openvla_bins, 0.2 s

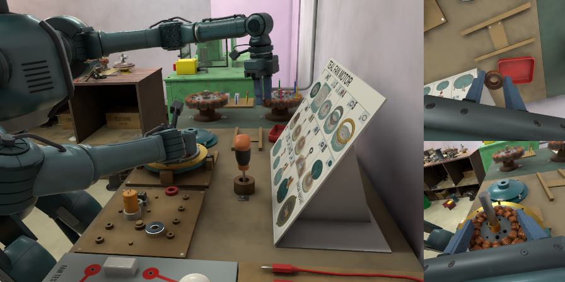R -96 7 880, -5 -1 100, 100 -8 5, 78. L 152 -123 998, 11 94 32, 66 -31 69, 33. Base. Camera 386, -5 -93 -36

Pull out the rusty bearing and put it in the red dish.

128 128 128 128 128 128 182 156 140 148 119 110 109 0 128 128 128
